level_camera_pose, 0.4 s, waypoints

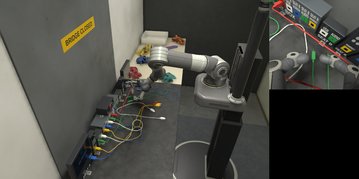R -48 983 1301, -73 67 -11, -32 -20 92, 23, tips 0 -24 158, 30 124 157, 0 23 160, -30 132 150. Camera 1047, -2 58 82, 100 3 0
R488746575427567489468480592023t500500500i500500500m500500500r500500500

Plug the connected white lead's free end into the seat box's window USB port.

R489729559425566496472474593025m500501500r500505492
